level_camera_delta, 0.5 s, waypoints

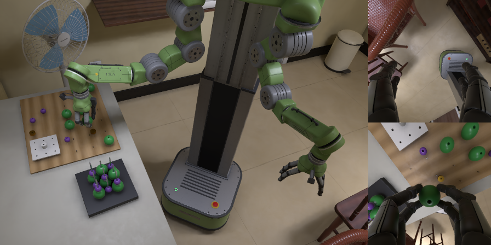R -325 1026 914, 0 100 0, 9 0 100, 26, tips 19 -21 146, 18 22 146, -18 20 146, -18 -20 146. L 524 1005 645, 0 100 0, -93 0 37, 126, tips 18 74 147, 18 -74 147, -18 -74 147, -18 74 147. Base. Camera 1993, 6 74 67, 100 -8 0

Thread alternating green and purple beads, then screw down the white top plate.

R553457381499468500485t499512496i500483494m500483493r500517494 L500500500500500500500 B500500500
